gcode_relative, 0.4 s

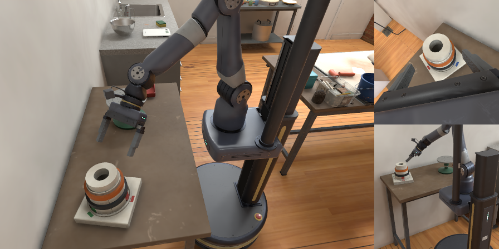R 505 265 210, 41 59 -69, 82 -57 0, 110. Base. Camera 357 750 700, -11 -75 -65, -99 12 3

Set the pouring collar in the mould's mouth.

G91 G1 X-17.0 Y-24.5 Z-0.1
